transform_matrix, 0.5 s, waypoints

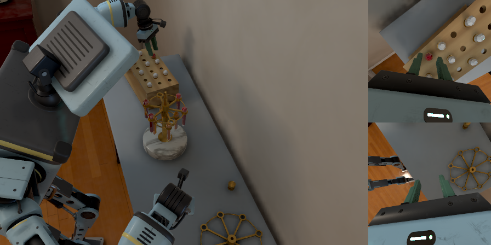R 478 -169 220, 1 43 -90, 100 -3 -1, 46. L 335 698 145, 24 -10 -96, -42 -91 -1, 36. Base. Camera 481 -730 1220, 1 67 -74, 100 3 5
right matrix: 0.028 1.000 0.005 0.478 0.904 -0.028 0.427 -0.169 0.427 -0.007 -0.904 0.220; gripper: 0.046
left matrix: 0.876 -0.418 0.242 0.335 -0.405 -0.908 -0.102 0.698 0.262 -0.008 -0.965 0.145; gripper: 0.036
base: 0.000 0.000 0.000

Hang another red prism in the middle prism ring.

right matrix: 0.028 1.000 0.005 0.478 0.904 -0.028 0.427 -0.169 0.427 -0.008 -0.904 0.220
left matrix: 0.876 -0.418 0.241 0.336 -0.406 -0.908 -0.103 0.698 0.262 -0.008 -0.965 0.121
